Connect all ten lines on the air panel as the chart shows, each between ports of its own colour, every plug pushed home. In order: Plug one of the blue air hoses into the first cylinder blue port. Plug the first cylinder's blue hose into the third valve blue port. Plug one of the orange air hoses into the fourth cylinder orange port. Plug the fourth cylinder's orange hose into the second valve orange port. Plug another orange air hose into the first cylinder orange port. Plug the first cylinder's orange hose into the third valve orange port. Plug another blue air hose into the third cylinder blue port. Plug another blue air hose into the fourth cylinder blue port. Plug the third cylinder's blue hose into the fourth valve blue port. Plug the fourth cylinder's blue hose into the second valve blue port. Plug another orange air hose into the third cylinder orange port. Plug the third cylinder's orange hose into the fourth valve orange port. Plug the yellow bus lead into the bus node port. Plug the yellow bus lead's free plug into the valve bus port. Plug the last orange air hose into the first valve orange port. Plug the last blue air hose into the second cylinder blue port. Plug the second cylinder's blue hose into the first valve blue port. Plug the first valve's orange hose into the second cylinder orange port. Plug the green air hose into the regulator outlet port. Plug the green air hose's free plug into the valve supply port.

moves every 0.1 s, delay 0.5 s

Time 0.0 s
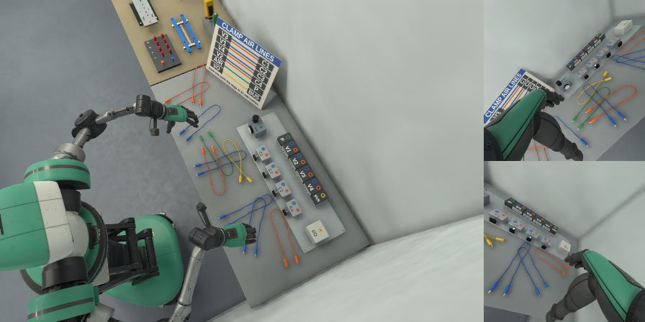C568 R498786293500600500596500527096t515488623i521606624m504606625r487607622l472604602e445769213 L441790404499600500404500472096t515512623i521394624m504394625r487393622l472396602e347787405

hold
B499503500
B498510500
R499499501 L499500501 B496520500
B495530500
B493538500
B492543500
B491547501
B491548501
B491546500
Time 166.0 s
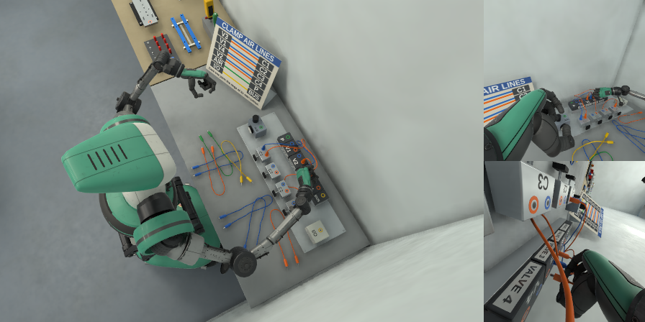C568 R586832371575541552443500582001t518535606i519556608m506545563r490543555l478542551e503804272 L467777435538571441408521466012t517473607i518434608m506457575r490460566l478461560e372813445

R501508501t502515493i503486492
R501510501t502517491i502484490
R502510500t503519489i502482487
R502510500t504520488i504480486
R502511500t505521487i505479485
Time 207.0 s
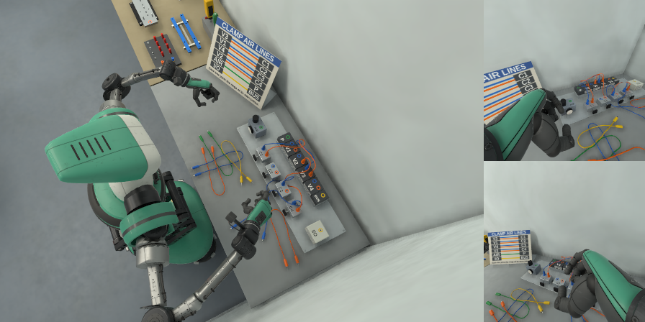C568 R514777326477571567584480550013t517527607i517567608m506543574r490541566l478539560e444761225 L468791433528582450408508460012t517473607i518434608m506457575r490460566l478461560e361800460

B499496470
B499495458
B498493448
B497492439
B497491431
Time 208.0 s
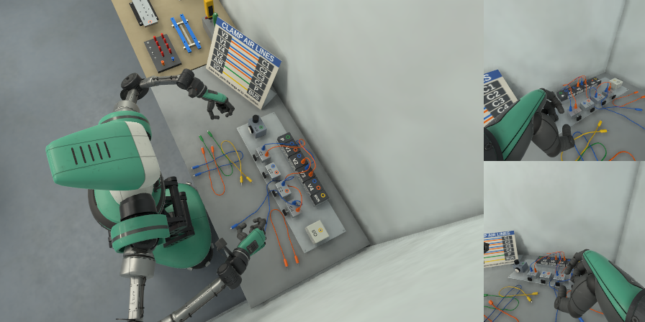C568 R510777300490571570592481533013t517527607i517567608m506543574r490541566l478539560e425761214 L485791413518582445403507479012t517473607i518434608m506457575r490460566l478461560e382800460

B497491428
B498492436
B498493444
B499494454
B499496465
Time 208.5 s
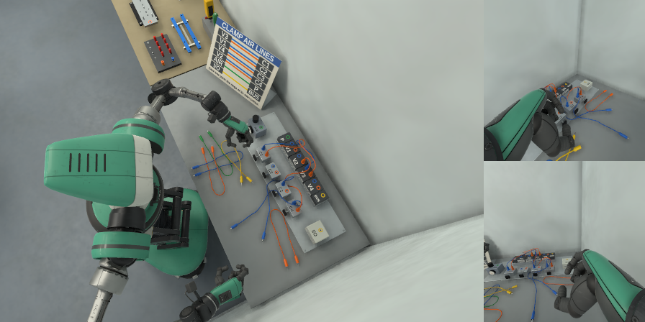C568 R494777263510571570598481506013t517527607i517567608m506543574r490541566l478539560e389761205 L503791378502582442401507507012t517473607i518434608m506457575r490460566l478461560e416799453

B499498478
B499499490
R500499501
hold
hold
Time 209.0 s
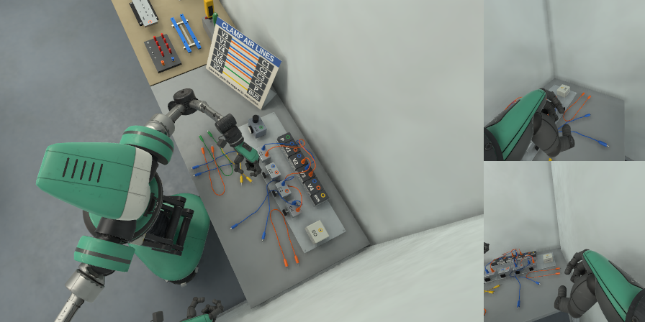C568 R476777239524571566597481485013t517527607i517567608m506543574r490541566l478539560e360761205 L509791351490582443404508527012t517473607i518434608m506457575r490460566l478461560e441799441

hold
hold
hold
L501504497
L503510492
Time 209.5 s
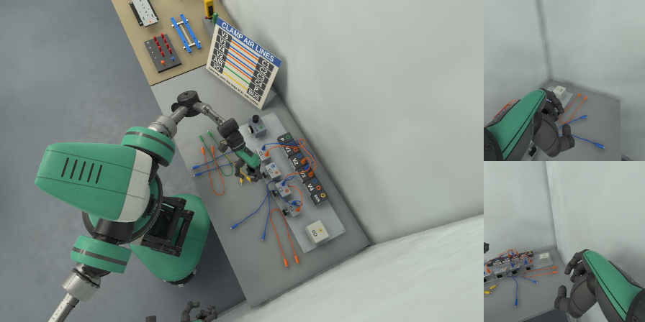C568 R473777237526571566597481483013t517527607i517567608m506543574r490541566l478539560e354761206 L509791347489582443405508530012t517473607i518434608m506457575r490460566l478461560e445799438

L507519483501499500500
L510528476502499501500
L513537469502499501500
L515543463502499501500
L516546460502498501500
L516546460502498501500
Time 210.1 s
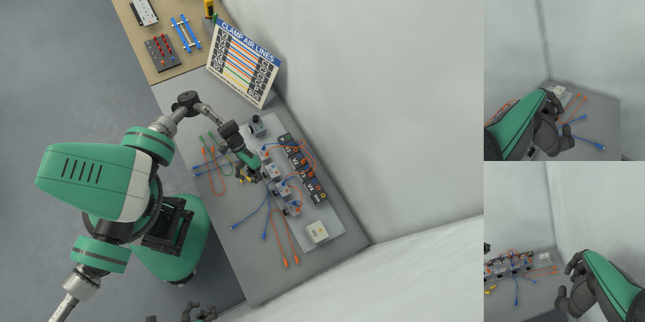C568 R473777237526571566597481483013t517527607i517567608m506543574r490541566l478539560e354761205 L510793346489582443405507530012t517473607i518434608m506457575r490460566l478461560e446800438

L516546460503498500500
L516546460503498500500
L515546461502498501500
L514546464502498501500
L512544471
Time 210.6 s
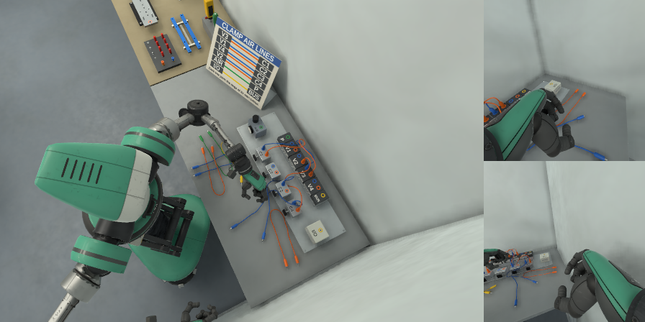C568 R474777237526571566597481483013t517527607i517567608m506543574r490541566l478539560e354761205 L517813330487584447404504529012t517473607i518434608m506457575r490460566l478461560e455807428

L509540478501499500500
L505533487501499500500
L502526494
L500518499
L500510500
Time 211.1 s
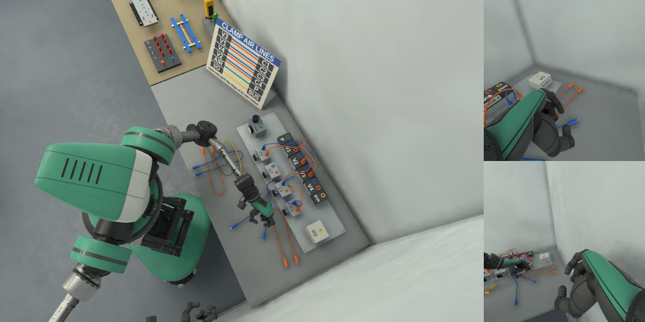C568 R474777237526571566597481483013t517527607i517567608m506543574r490541566l478539560e354761206 L525837310486586450404500527012t517473607i518434608m506457575r490460566l478461560e461820409

L500504500
hold
hold
L500500500
hold
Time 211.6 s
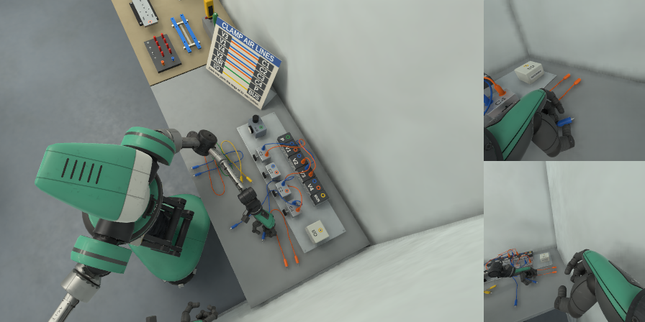C568 R474777237526571566597481483013t517527607i517567608m506543574r490541566l478539560e354761206 L527853304487587452403499526012t517473607i518434608m506457575r490460566l478461560e460825402

L502501500
L504502500
L504502501
L504503501500500499500
L503504501
L501505500
L500505500
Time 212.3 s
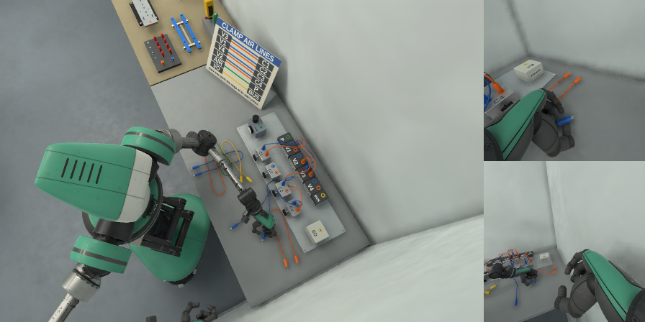C568 R474777237526571566597481483013t517527607i517567608m506543574r490541566l478539560e354761205 L528855304487587452403500526012t517473607i518434608m506457575r490460566l478461560e460825402

L499506500
L499506500
L500505500
L500505500
L500505500
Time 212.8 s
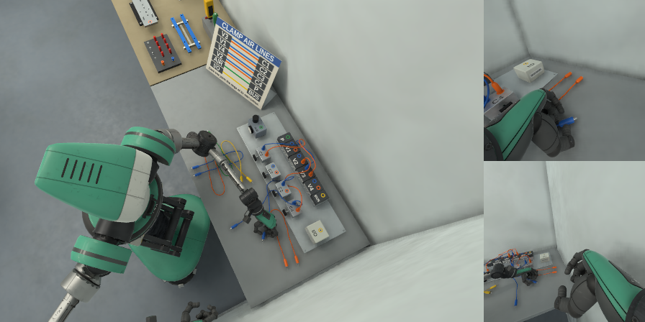C568 R474777237526571566597481483013t517527607i517567608m506543574r490541566l478539560e354761205 L529856304488587452403500526012t517473607i518434608m506457575r490460566l478461560e460825401

L500506500
L500500500
Lt499500500
hold
hold
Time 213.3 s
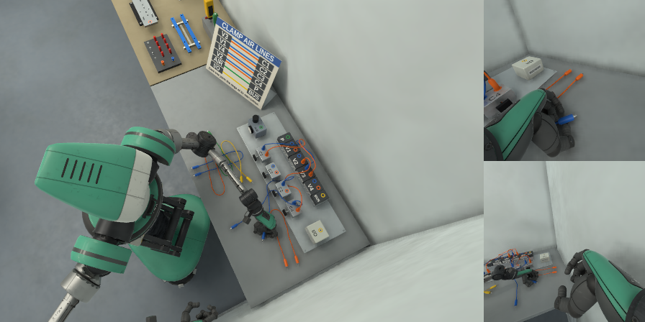C568 R474777237526571566597481483013t517527607i517567608m506543574r490541566l478539560e354761205 L529859304488587452403500526012t517473607i518434608m506457575r490460566l478461560e459826401

hold
hold
hold
Lt500497500i500503500
Lt500495500i500505500
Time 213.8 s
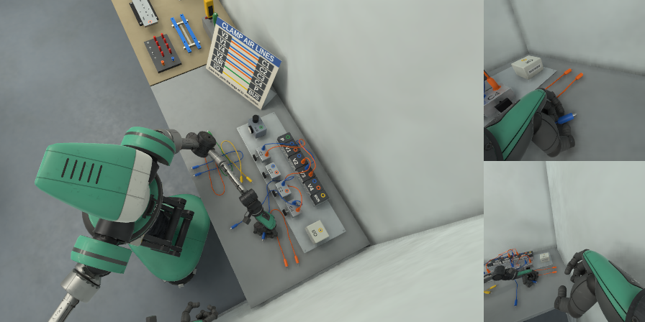C568 R474777237526571566597481483013t517527607i517567608m506543574r490541566l478539560e354761205 L529860304487587452403500526012t518472606i518434608m506457575r490460566l478461560e459826401

Li500505500
Li501505500
Li501505500
Lt500499500i501505500
Lt500498500i500505500
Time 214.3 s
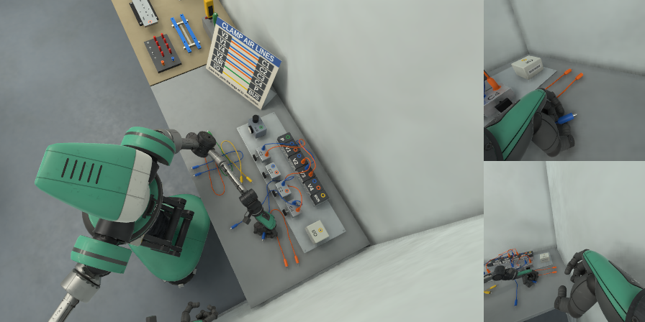C568 R474777237526571566597481483013t517527607i517567608m506543574r490541566l478539560e354761205 L529860304488587452403500526010t518471606i518435608m506457575r490460566l478461560e459826401

Lt500497498i500505497m500500499r500500499l500500499
Lt501487493i502513492m500500497r500500497l501499498
L500501500t502479488i504519487l501500497
L500501500t503478487i503520486m500500497r500500497l501499497
L500502500m500500497r500500497
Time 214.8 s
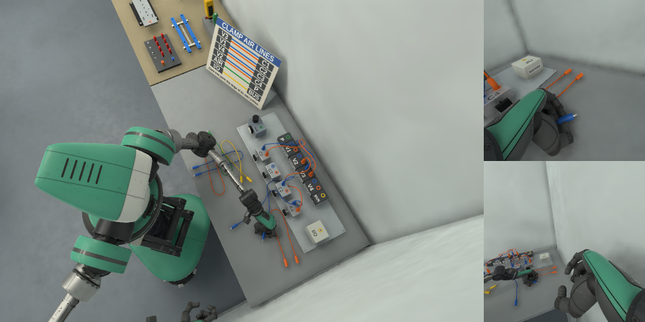C568 R474777237526571566597481483013t517527607i517567608m506543574r490541566l478539560e354761205 L529860304488587452403500526003t518467606i519442608m506457575r490460566l478461560e459826401

L500502500m500500497r500500497l500500498
Lm500500497r500500497l500500498
Lm500500497r500500497l500500498
hold
Lm500500497r500499497l500499498
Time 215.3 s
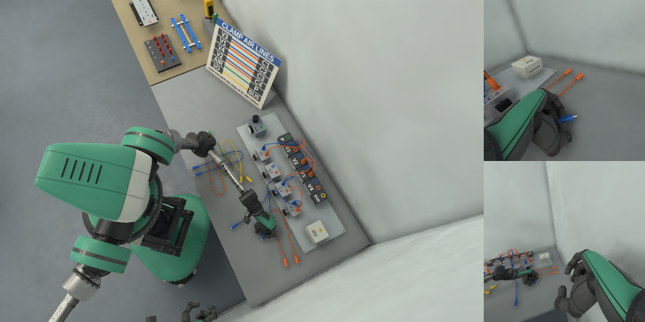C568 R473777237526571566597481483013t517527607i517567608m506543574r490541566l478539560e354761205 L529860304488587452403501526000t517465606i519445607m506457571r490460563l479460556e459826401

hold
hold
L500498500m500499498r499499499l500499499
L500495500
L501487501501500500500t504481488i504518487r500499499l500499499
L503479503503500499500t503485492i503515491m500499498r500499499l500499499
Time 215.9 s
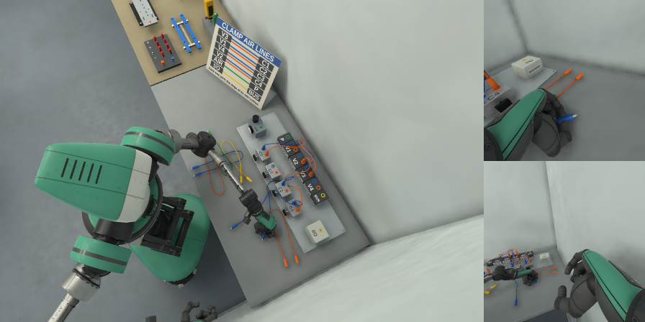C568 R473777237526571566597481483013t517527607i517567608m506543574r490541566l478539560e354761205 L529860304488587452403501526000t517465606i519444607m506456565r490459558l479460553e459826401

L508470508508501498500t502489495i502511494r500499498l500499498
L514463513514502496500r500499499l500500499
L521458517520503494500t502487493i503513492
L526456521525503492500t502485491i503514491m500500501
L528454523528503492500t503483490i504516490l501500501
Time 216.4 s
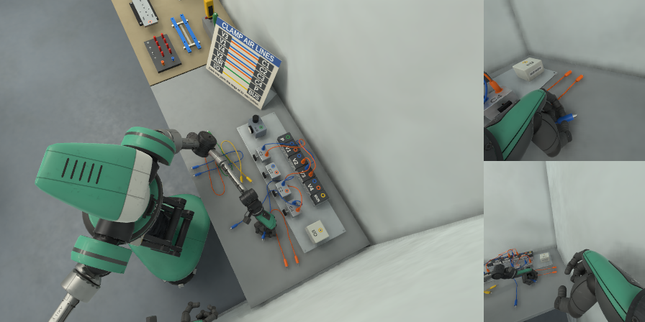C568 R474777237526571566597481483013t517527607i517567608m506543574r490541566l478539560e354761206 L530856304488587453403500526000t517465606i519444608m506455563r490458556l478458551e460825401

L528453524529504491500t503481489i504517488
L528455525528504490500t503479487i504519486
L529458526528504490500t503478486i505520485
L532465529528503490500t503480488i504519487
L535474531528503489500t503480487i504519486
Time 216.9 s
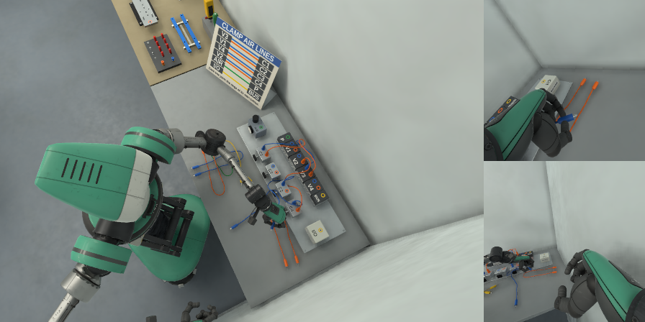C568 R474777237526571566597481483013t517527607i517567608m506543574r490541566l478539560e354761206 L540837314496598483404501529001t517465606i519444608m506455562r490457555l478458550e471815398

L538485534528503489500t504479486i505520485
L540494537527504488500t503479486e505483502
L541502539527504488500e502488505
L541508539526504487500
L538517536525504488500
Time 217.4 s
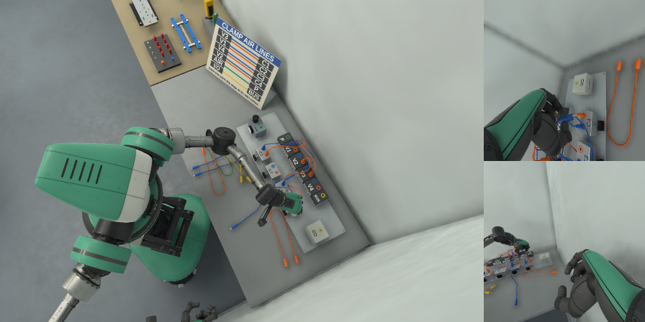C568 R474777237526571566597481483013t517527607i517567608m506543574r490541566l478539560e354761206 L556815330512594533407500536001t517465606i519444608m506455562r490457555l478458551e483797391

L534525533523504489500
L526532527518503491500
L519534522512503493500
L512530516507502495500
L507524511
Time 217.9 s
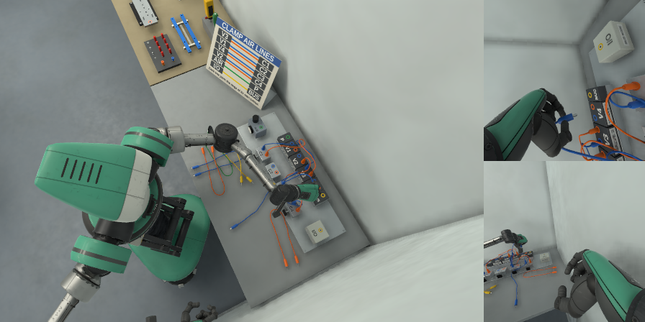C568 R474777237526571566597481483013t517527607i517567608m506543574r490541566l478539560e354761206 L577813351532563571409499541001t517465606i519444608m506455562r490457555l478458551e486789391

L504517506
L502511504t502483490i504517488
Lt502487493i503513492m500500499r499499499l500500499
Lt501491495i502510494
Lr500499500
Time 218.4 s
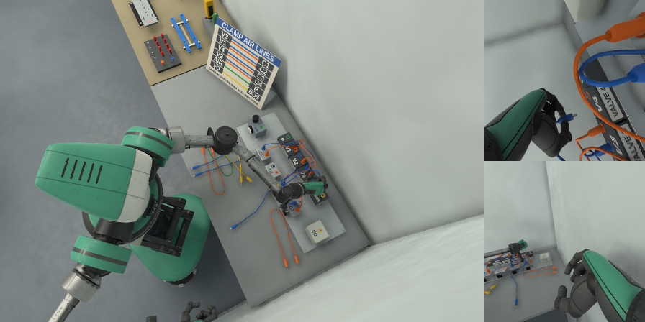C568 R474777237526571566597481483013t517527607i517567608m506543574r490541566l478539560e354761205 L589826364540539583410499544001t517465606i519444608m506455562r490457555l478458551e485794390

Lt501490495m500500501
hold
hold
L500498501
L500496501
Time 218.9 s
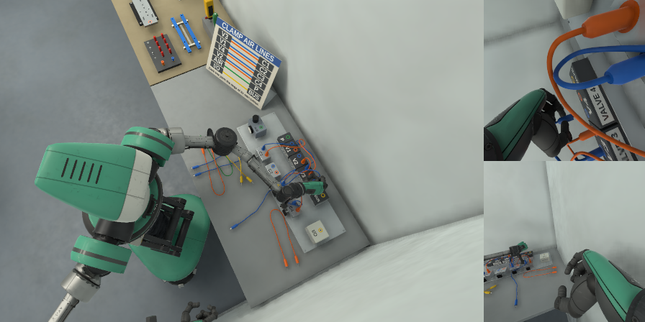C568 R474777237526571566597481483013t517527607i517567608m506543574r490541566l478539560e354761206 L590830366541539583410500544001t517465606i519444608m506455561r490457555l478458550e484796390

L500493500
L500492500
L500493500
L500494500
hold
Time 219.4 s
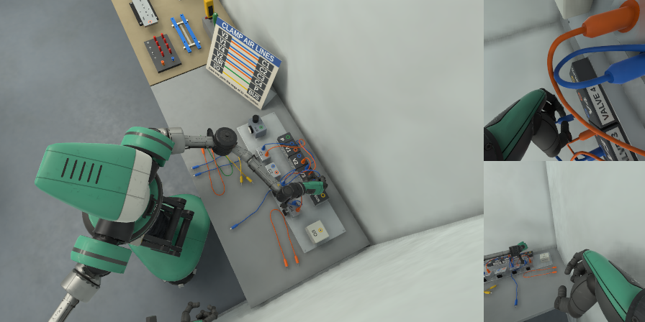C568 R474777237526571566597481483013t517527607i517567608m506543574r490541566l478539560e354761205 L590830366541539583410500544001t517466606i519444608m506455562r490456555l478458550e484796390

hold
hold
L499501500
L498503500499500499500
L498504500499501498500
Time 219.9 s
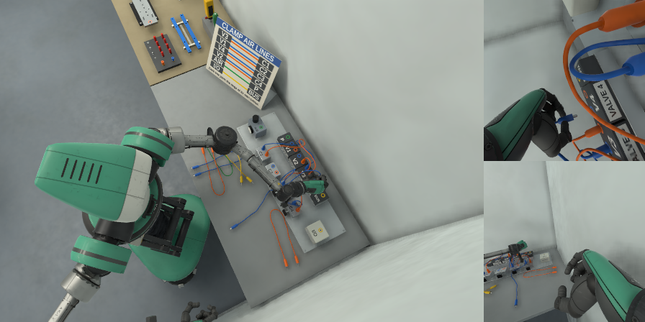C568 R474777237526571566597481483013t517527607i517567608m506543574r490541566l478539560e354761205 L590826366541539583410500544001t517466606i519444608m506455562r490456555l478458550e484795391

L498504500499501498500
L498505501499500498500
L498505501499500498500e500500503
L498505501498500498500
L498504501498500498500
L498505500
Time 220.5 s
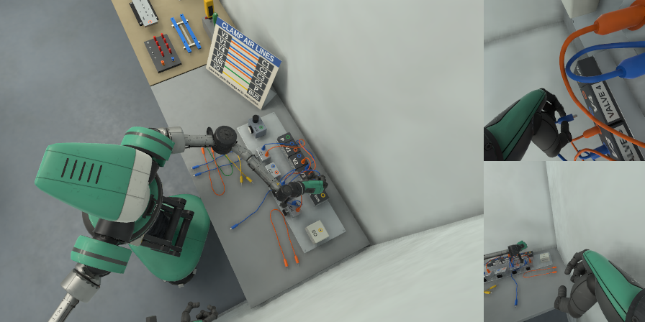C568 R474777237526571566597481483013t517527607i517567608m506543574r490541566l478539560e354761205 L589828366542539582411502545001t517466606i519444608m506455562r490456555l478458550e484795392

L499505500500500499500
L499505500
L499505500
L500504500
L500504500
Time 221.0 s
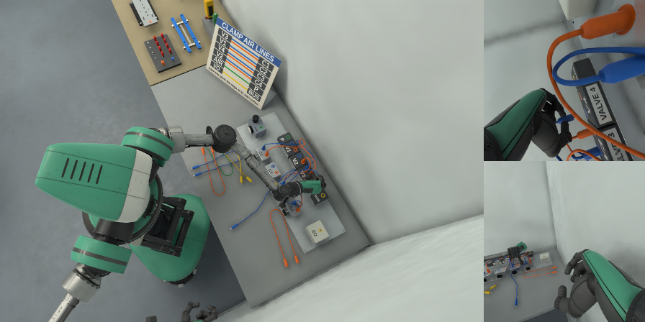C568 R474777237526571566597481483013t517527607i517567608m506543574r490541566l478539560e354761205 L588830366544540581411506545001t517466606i519444608m506455562r490456555l478458550e484796393

L500505500
L500505500
L500505500
L500505500
L499505500
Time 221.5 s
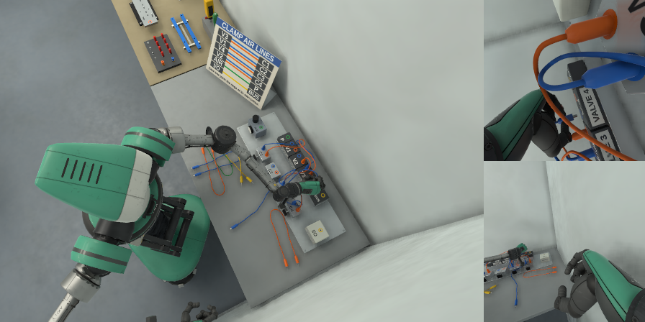C568 R474777237526571566597481483013t517527607i517567608m506543574r490541566l478539560e354761205 L588833366544539581411507545001t517466606i519444608m506455562r490456555l478458550e483797393

L499506501
L500507501t502488494i503513492r500501500l500501501
L500507501t502486492i503515490
L500508500t503484491i504517489
L500509501t503482490i504518487
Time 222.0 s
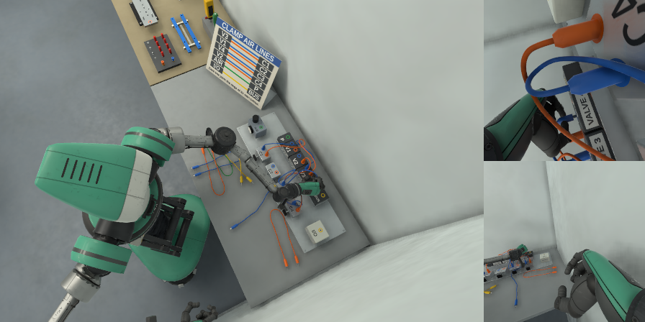C568 R474777237526571566597481483013t517527607i517567608m506543574r490541566l478539560e354761205 L588835366544539581411507545001t516466606i519444608m506455562r490456555l478458550e483798392

L499511501t504480488i504520485
L499512501t505479487i505521484
L500511501
L499512501
L499514501
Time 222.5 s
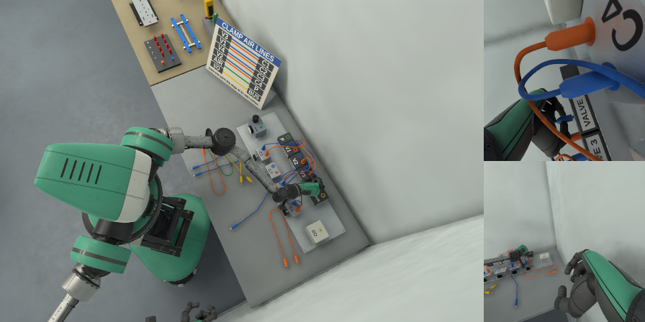C568 R473777237526571566597481483013t517527607i517567608m506543574r490541566l478539560e354761205 L588837366544539581411507545001t515465606i519444608m506455562r490457556l478459551e483799391

L501501500500500501500i505520485
hold
hold
hold
hold
